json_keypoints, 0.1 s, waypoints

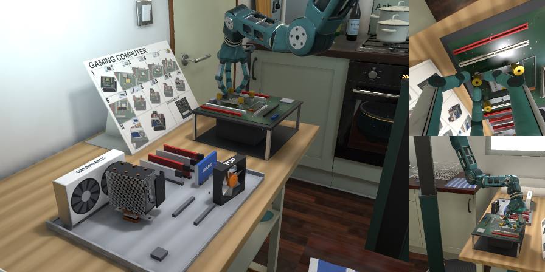R 338 -414 142, 0 0 -100, -14 99 0, 32, tips 0 -24 152, 21 12 152, -21 12 152. Base. Camera 431 759 488, 0 -91 -41, -100 0 0
{"arm": {"points": [337.5, -413.4, 261.8, 341.5, -439.2, 141.9, 334.0, -388.1, 141.7], "thumb": [0.0, -23.8, 152.4], "index": [21.2, 12.2, 151.9], "middle": [-21.0, 12.1, 152.3]}, "base": [0.0, 0.0, 0.000]}

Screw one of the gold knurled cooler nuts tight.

{"arm": {"points": [337.0, -412.7, 262.2, 340.4, -434.0, 142.2, 334.4, -391.1, 142.2], "thumb": [0.0, -18.5, 152.4], "index": [18.2, 10.2, 151.9], "middle": [-17.0, 10.1, 152.3]}, "base": [0.1, 0.0, 0.000]}
